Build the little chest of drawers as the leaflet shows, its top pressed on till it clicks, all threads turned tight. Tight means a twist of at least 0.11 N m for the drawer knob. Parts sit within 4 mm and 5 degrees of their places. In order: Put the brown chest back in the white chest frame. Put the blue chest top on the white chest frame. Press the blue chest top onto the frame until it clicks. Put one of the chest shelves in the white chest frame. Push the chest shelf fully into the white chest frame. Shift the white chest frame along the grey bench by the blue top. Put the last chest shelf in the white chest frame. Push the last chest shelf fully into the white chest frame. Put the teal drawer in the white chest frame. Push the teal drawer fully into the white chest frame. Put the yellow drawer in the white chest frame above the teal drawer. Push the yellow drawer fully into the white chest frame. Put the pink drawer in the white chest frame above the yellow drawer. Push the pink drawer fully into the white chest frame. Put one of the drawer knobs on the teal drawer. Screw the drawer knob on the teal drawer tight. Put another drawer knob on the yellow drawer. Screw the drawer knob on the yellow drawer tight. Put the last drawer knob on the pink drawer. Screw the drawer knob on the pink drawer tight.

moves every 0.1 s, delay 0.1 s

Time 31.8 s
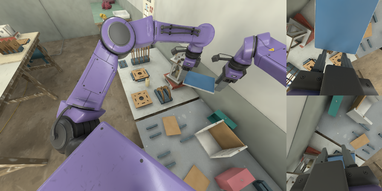C555 R601599337502600500457501410044e600543253 L558599357499600501457501410045e482534325

hold
hold
L503498497
hold
B499500498
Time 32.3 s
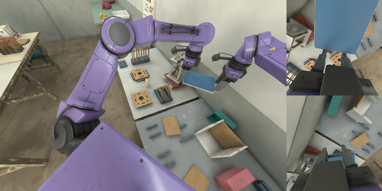C555 R601598337501600500456501410044e600543253 L558599358499600501456501410045e481534325

B498500495
B496500491
B495500487
B495500484
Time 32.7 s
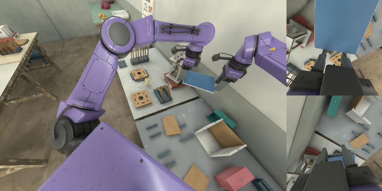C555 R601598337501600500456501410044e600543253 L558599358499600501456501410045e481533325

B494500482
B493500482
B493500482
R495498501 B493500480
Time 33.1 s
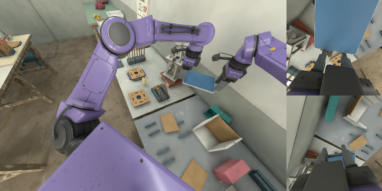C555 R601598337501600500456501410044e599543253 L558599358499600501456501410045e481533325

L504499496 B493500481
B493500481
L504499497 B493500482
B494500483
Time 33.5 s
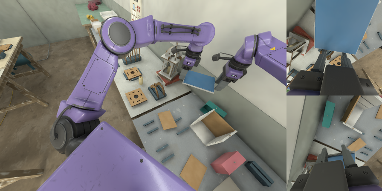C555 R601598337501600500456501410044e600543254 L558599358499600501456501410045e481534325

B494500485
B495500488
L503499497 B496500491
B498500494
